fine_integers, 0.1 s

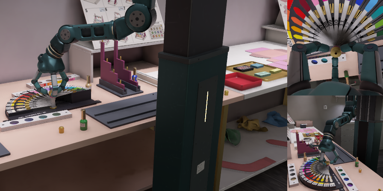R 384 145 59, 1 1 -100, -86 -51 -1, 33, tips 0 -25 136, 21 12 135, -22 13 136. Base. Camera -741 1040 564, 58 -74 -33, -78 -63 4
38435,14498,5921,-27263,15444,-45,3344,0,-2527,13553,2144,1238,13550,-2168,1252,13581,0,0,0

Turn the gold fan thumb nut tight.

38352,14409,5867,-27319,15442,-35,3567,0,-2576,13554,2271,1295,13636,-2281,1301,13669,-5,0,-1
